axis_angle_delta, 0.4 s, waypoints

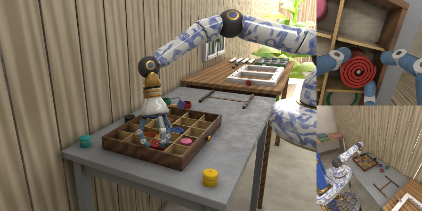R 589 209 60, -19 30 -93, 47 86 18, 51, tips 0 -36 146, 23 13 144, -32 19 147. Base. Camera 402 977 458, 22 -92 -32, -97 -23 -2

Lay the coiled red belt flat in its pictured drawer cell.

position: 0.0 0.0 -0.7; rotation: -0.09 -0.97 -0.22 0.1; gripper: 5.2; thumb: 0.0 -0.1 0.0; index: 0.1 0.0 0.0; middle: -0.1 0.1 0.0
base: 0.0 0.0 0.0
